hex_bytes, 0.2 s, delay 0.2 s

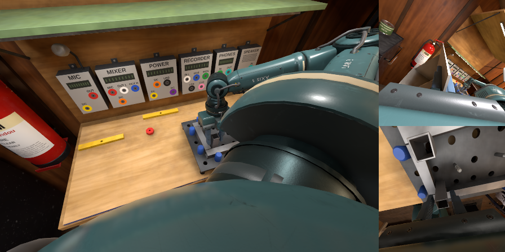R 94 443 331, 6 98 -19, 95 0 31, 40. L -554 142 -309, -6 1 100, 87 -48 6, 3. Base. Head -49 48. Camera 551, 0 74 67, 100 0 0

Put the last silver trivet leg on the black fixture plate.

89A7FB7967F4846802A40800800800800800800FED800800800800800
